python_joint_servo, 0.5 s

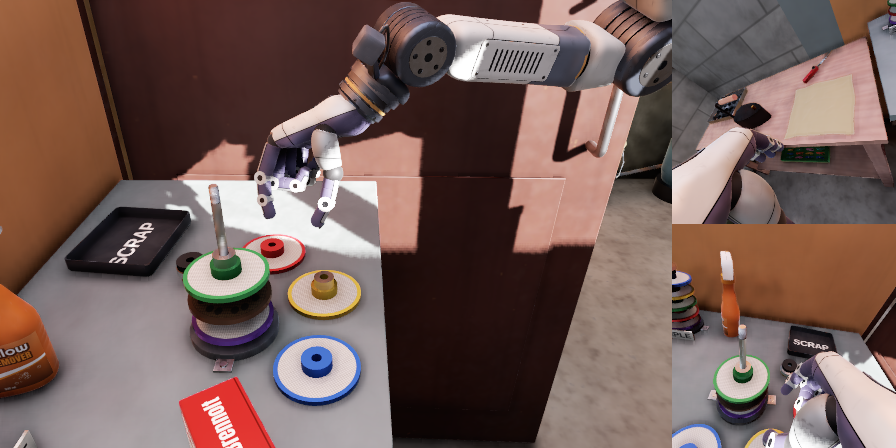R joints -17 12 17 113 7 -56 52, 443 -389 124, 34 26 -90, 62 -78 1, 27, tips 15 17 124, 15 76 125, 6 43 74, -10 40 66, -21 40 58. L joints 3 24 -16 125 10 -85 26, 465 208 216, 0 0 -100, -100 0 0, 96, tips 15 12 123, 21 -106 124, 4 -106 125, -13 -107 122, -28 -104 102. Torso joints 894. Base. Camera 663 61 410, -45 -73 -52, -85 53 -1
right.servo_j([-0.301, 0.207, 0.301, 1.967, 0.116, -0.974, 0.899])
right.gripper.move(0.027)
right.move_thumb(0.015, 0.017, 0.124)
right.move_index(0.015, 0.076, 0.125)
right.move_middle(0.006, 0.043, 0.074)
right.move_ring(-0.010, 0.040, 0.066)
right.move_little(-0.021, 0.040, 0.058)
left.servo_j([0.053, 0.427, -0.278, 2.187, 0.178, -1.492, 0.461])
left.gripper.move(0.096)
left.move_thumb(0.015, 0.012, 0.123)
left.move_index(0.021, -0.106, 0.124)
left.move_middle(0.004, -0.106, 0.125)
left.move_ring(-0.013, -0.107, 0.122)
left.move_little(-0.028, -0.104, 0.102)
torso.move(0.894)
base.move(0.000, 0.000, 0.000)

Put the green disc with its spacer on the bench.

right.servo_j([-0.067, 0.215, 0.196, 1.793, -0.033, -1.040, 1.036])
right.gripper.move(0.026)
right.move_thumb(0.015, 0.018, 0.124)
right.move_ring(-0.010, 0.040, 0.065)
right.move_little(-0.021, 0.039, 0.059)
left.servo_j([0.054, 0.427, -0.277, 2.188, 0.180, -1.493, 0.461])
